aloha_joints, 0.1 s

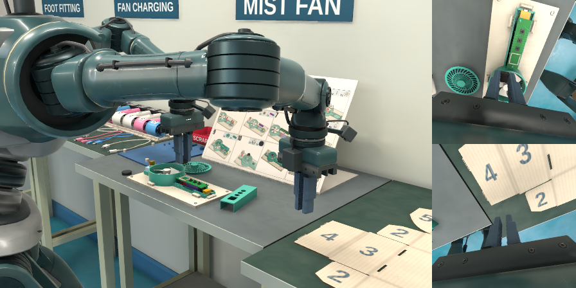R joints 106 64 -118 104 -86 76 -144, 439 -339 98, 0 0 -100, 3 -100 0, 10. L joints 100 31 -112 112 -89 71 3, 396 100 79, 0 1 -100, -97 -23 0, 16. Torso joints 371. Base. Camera -109 -980 452, 47 84 -27, 87 -49 0
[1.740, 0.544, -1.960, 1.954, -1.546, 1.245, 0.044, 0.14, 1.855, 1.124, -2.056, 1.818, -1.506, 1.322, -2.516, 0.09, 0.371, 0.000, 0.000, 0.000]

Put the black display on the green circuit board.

[1.697, 0.454, -1.966, 1.926, -1.575, 1.213, 0.132, 0.09, 1.855, 1.124, -2.056, 1.819, -1.506, 1.321, -2.515, 0.09, 0.371, 0.000, 0.000, 0.000]
